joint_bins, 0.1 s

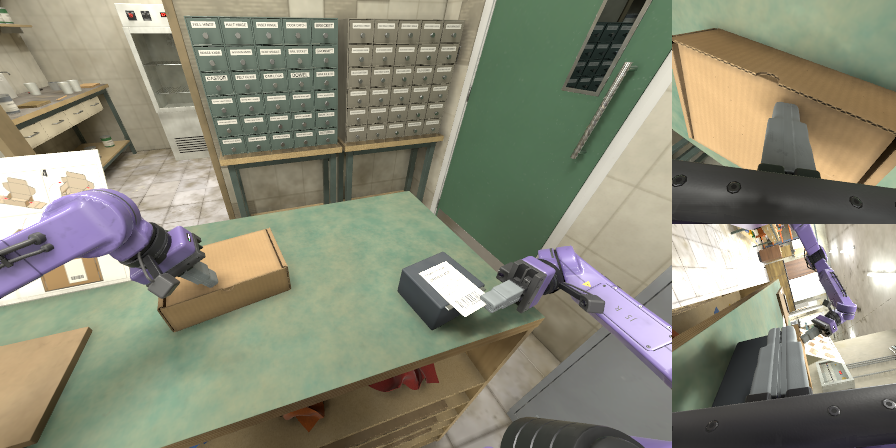R joints 112 123 67 105 36 -132 52, 266 -411 78, 0 100 0, 8 0 100, 0. L joints 111 38 85 97 -46 -82 85, 533 45 88, 18 -40 -90, -1 91 -41, 0. Torso joints 616. Base. Head -25 37. Camera 128 -37 467, 72 -34 -60, -43 -91 0

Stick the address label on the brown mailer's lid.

128 128 129 128 129 128 129 0 129 128 128 128 129 127 128 0 128 128 128 128 128 128
